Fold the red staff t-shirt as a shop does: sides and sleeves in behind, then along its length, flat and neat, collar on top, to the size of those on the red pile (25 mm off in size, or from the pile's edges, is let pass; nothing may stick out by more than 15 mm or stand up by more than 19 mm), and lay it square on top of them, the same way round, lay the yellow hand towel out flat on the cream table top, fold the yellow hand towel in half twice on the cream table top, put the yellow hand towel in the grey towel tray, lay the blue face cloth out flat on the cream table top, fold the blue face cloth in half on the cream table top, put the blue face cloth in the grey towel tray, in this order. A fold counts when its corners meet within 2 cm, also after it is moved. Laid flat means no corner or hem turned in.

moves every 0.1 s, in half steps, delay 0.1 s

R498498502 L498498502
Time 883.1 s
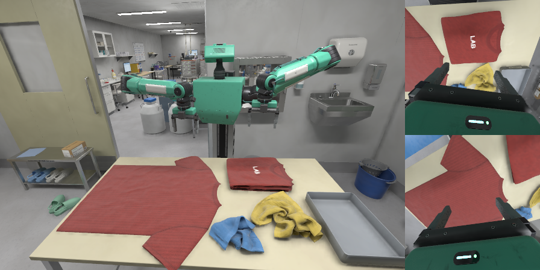C525 R474592466500600500595500470110e395536515 L571586461501600501596500471110e654510497

B500497501
B501490504
B503479507
B504469511
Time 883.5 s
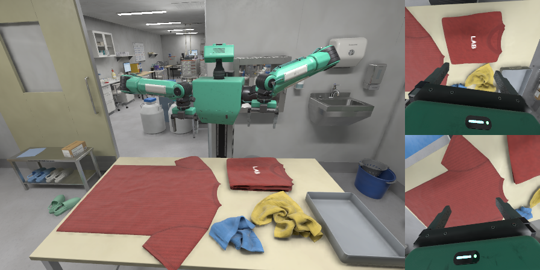C525 R473591466500600500596500471110e394536515 L570586461500600501596500472110e653510497

B505460514
R494500505 B506452517
B506445519
B507440521
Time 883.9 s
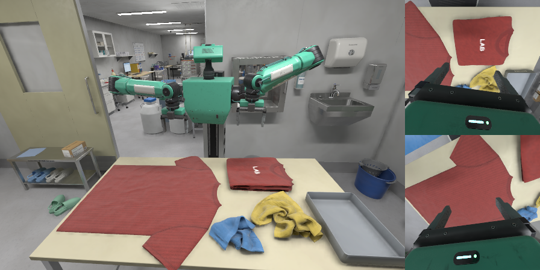C525 R458592467500600500597500475110e379536512 L555586467501600501597500476110e639510505

L500498504 B508437523
B509435523
B509434523
B508435523
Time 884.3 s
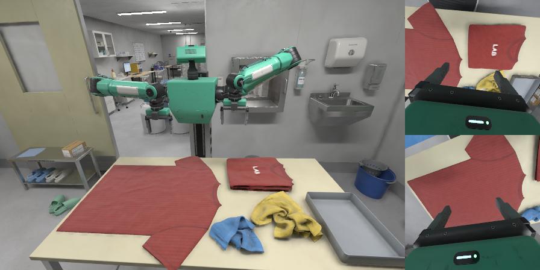C525 R438592466500600500598500482110e357536506 L535586473500600501599500483110e616510517

B508438522
B507443520
B506448518
B505456516
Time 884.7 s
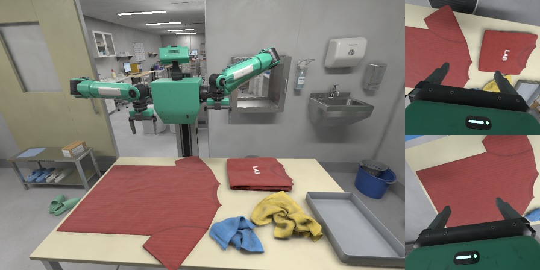C525 R419592465500600500599500489110e335536499 L515586478501600501599499489110e593510528

B505464513
B503473510
B502484506
B501494502
